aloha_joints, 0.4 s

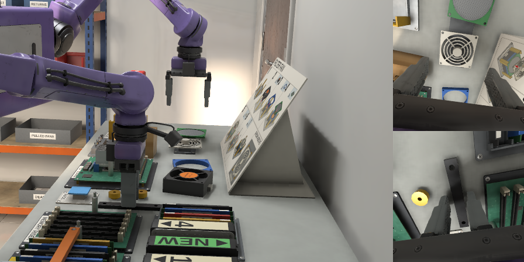R joints 95 44 73 106 63 91 20, 479 -154 24, 0 0 -100, 26 -97 0, 30. L joints 159 39 10 114 -30 -69 -30, 454 314 136, 0 0 -100, 97 26 0, 94. Torso joints 705. Base. Camera 869 -1080 415, -26 94 -24, 96 28 4
[2.775, 0.685, 0.175, 1.988, -0.525, -1.199, -0.522, 1.00, 1.658, 0.762, 1.277, 1.846, 1.101, 1.585, 0.341, 0.32, 0.705, 0.000, 0.000, 0.000]

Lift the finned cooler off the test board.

[2.780, 0.685, 0.175, 1.988, -0.521, -1.204, -0.522, 1.00, 1.752, 0.768, 1.362, 1.889, 1.133, 1.748, 0.559, 0.32, 0.704, 0.000, 0.000, 0.000]
